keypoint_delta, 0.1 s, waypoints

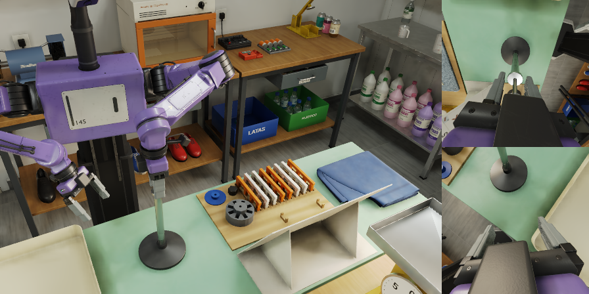R -361 876 847, 53 83 -17, -32 1 -95, 94. L -151 733 784, 0 100 0, -37 0 93, 44. Base. Camera 1006, 2 60 80, 100 -3 0

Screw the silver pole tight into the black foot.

R500500501500499499499499499 L499499499466501465537500537 B500500501
